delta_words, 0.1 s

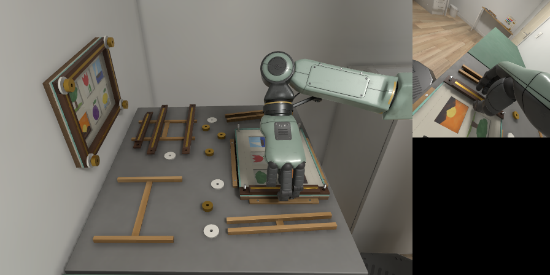R 161 486 479, 0 100 -2, -4 -2 -100, 28, tips 19 33 149, 30 79 150, 8 79 150, -14 49 79. Base. Camera 1306, -2 58 81, 100 4 0

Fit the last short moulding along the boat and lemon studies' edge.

R up 2 away 2 open 1t500500500i500500500m500500500r500500500 B500500500
